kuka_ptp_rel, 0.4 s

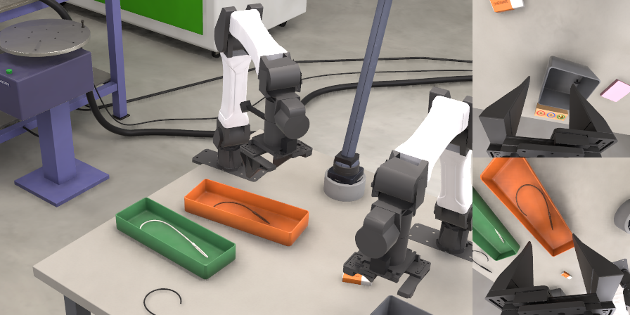R joints 55 4 97 79 91 -17, 216 -108 136, 1 -1 -100, -95 31 -1, 75. L joints 1 22 79 77 90 1, 397 294 114, 3 -1 -100, 0 100 -1, 75. Camera 1510 680 1055, -72 -48 -51, -56 83 1

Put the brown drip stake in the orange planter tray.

END
